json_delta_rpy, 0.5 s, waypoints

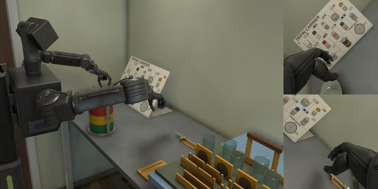R 623 -59 160, 20 4 -98, 96 20 21, 24, tips 13 21 104, 17 58 105, 4 58 105, -10 58 102, -23 60 92. L 544 433 134, 10 -2 -99, -99 4 -10, 36, tips 13 -17 104, 20 -65 105, 5 -65 105, -8 -33 56, -18 -32 50. Base. Camera -150 -1267 820, 46 80 -38, 87 -49 2

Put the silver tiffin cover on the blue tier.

{"right": {"position": {"x": 0.0, "y": -0.1, "z": 0.0}, "thumb": {"thumb_x": -0.2, "thumb_y": -0.8, "thumb_z": 0.0}, "little": {"little_x": 0.3, "little_y": -0.2, "little_z": 0.0}}, "left": {"position": {"x": -1.2, "y": 113.2, "z": -35.9}, "rotation": {"roll": 1.2, "pitch": 5.7, "yaw": 8.4}, "grip": 0.27, "thumb": {"thumb_x": 0.5, "thumb_y": -10.3, "thumb_z": -2.0}, "index": {"index_x": -0.5, "index_y": 10.5, "index_z": -1.1}, "middle": {"middle_x": 0.0, "middle_y": 11.0, "middle_z": -1.5}, "ring": {"ring_x": 0.0, "ring_y": 0.0, "ring_z": -1.1}, "little": {"little_x": 0.1, "little_y": 0.0, "little_z": -1.0}}, "base": {"forward": 0.2, "left": 0.0, "turn_left": 0.0}}
